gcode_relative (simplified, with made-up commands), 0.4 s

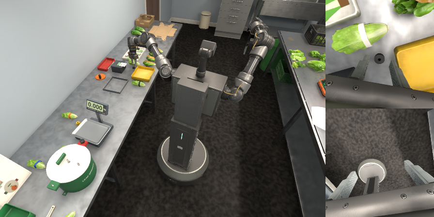R 565 -284 363, 0 0 -100, 0 -100 0, 110. L 377 785 59, -1 0 -100, -35 -94 0, 47. Base. Camera -996 -211 1146, 62 29 -73, 44 -90 2

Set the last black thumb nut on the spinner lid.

T2 G91 G1 X-5.0 Y0.8 Z-2.8 A0.0 B0.1 C-6.0 S41.0
